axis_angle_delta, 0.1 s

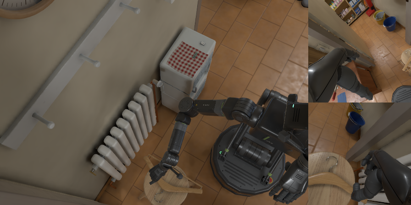R 500 -450 629, -1 0 -100, 94 -35 -1, 33, tips 15 14 108, 15 80 109, 6 44 74, -10 40 66, -21 39 60. L 359 -27 1393, -9 0 -100, -100 0 9, 96, tips 15 12 123, 21 -106 124, 4 -106 125, -13 -107 122, -28 -104 102. Camera 661 -285 2447, -28 -22 -93, -52 85 -5

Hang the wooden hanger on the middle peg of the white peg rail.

right position: 0.3 -0.2 -6.0; rotation: -0.49 -0.85 -0.17 0.4; gripper: 3.3; thumb: 0.0 0.0 0.0; index: 0.0 0.0 0.0; middle: 0.0 -0.1 0.0; ring: 0.0 0.0 0.0; little: 0.0 0.0 0.0
left position: 0.0 0.0 0.0
